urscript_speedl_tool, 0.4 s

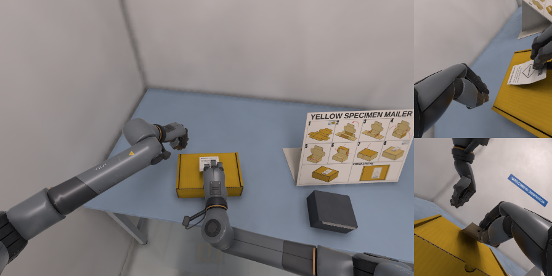R 10 609 362, 0 64 77, -1 -77 64, 0, tips 17 41 122, 24 53 124, 6 54 124, -13 51 121. L -97 593 459, 9 99 12, -60 15 -78, 0, tips 17 -40 123, 24 -51 124, 6 -50 124, -13 -52 121. Base. Head 0 50. Camera 1519, 0 77 64, 100 0 0

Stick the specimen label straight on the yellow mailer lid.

speedl(in_tool([0.000, -0.052, 0.020, 0.00, 0.00, 0.00]), a=5) # right
rq_move(255) # right
set_thumb([0.000, 0.000, 0.000]) # right
set_index([0.000, 0.000, 0.000]) # right
set_middle([0.000, 0.000, 0.000]) # right
set_ring([0.000, 0.000, 0.000]) # right
speedl(in_tool([0.000, 0.000, 0.000, 0.00, 0.00, 0.00]), a=5) # left
rq_move(255) # left
set_thumb([0.000, 0.000, 0.000]) # left
set_index([0.000, 0.000, 0.000]) # left
set_middle([0.000, 0.000, 0.000]) # left
set_ring([0.000, 0.000, 0.000]) # left
set_base([0.000, 0.000, 0.000])
set_head([0.00, 0.00])
